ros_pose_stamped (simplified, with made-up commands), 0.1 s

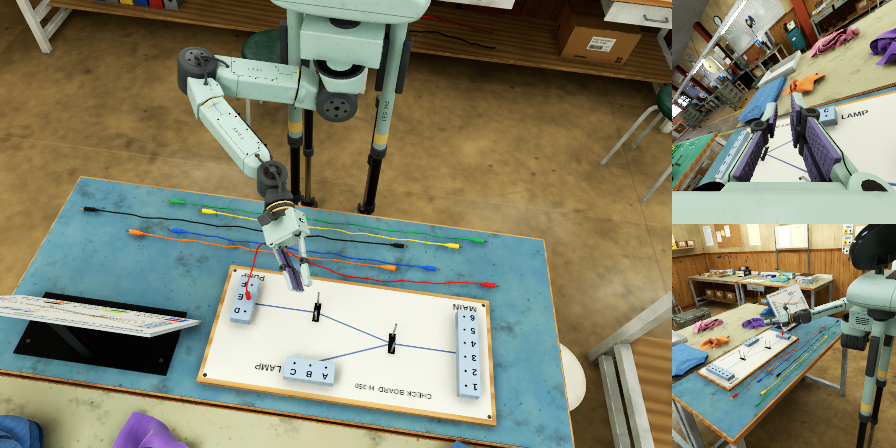R 783 0 986, 89 42 -16, 27 -77 -57, 17. Base. Camera 1247 90 1860, -58 -3 -82, -14 99 5
pose: {position: {x: 0.7827, y: 0.0003, z: 0.9863}, orientation: {x: -0.757, y: 0.067, z: -0.560, w: 0.329}}
gripper: {position: 0.0167}
base: {forward: 0.0000, left: 0.0000, turn_left: 0.000}

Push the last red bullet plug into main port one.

pose: {position: {x: 0.7834, y: 0.0618, z: 0.9745}, orientation: {x: -0.772, y: 0.162, z: -0.518, w: 0.332}}
